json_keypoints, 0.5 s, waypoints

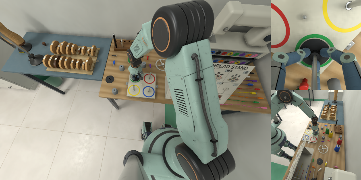R 416 261 37, 0 0 -100, -4 100 0, 23, tips 0 -22 146, 17 9 146, -16 9 146. Base. Camera 29 216 740, 36 4 -93, 11 -99 0
{"arm": {"points": [416.7, 260.6, 157.0, 417.3, 238.9, 37.0, 415.4, 282.2, 37.0], "thumb": [0.0, -21.7, 146.2], "index": [16.7, 8.8, 146.3], "middle": [-16.1, 9.0, 146.2]}, "base": [0.0, 0.0, 0.000]}

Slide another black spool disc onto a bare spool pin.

{"arm": {"points": [415.4, 275.4, 264.0, 416.9, 248.2, 143.9, 413.1, 302.8, 144.0], "thumb": [0.0, -25.4, 146.2], "index": [22.2, 13.1, 146.3], "middle": [-22.5, 13.2, 146.2]}}
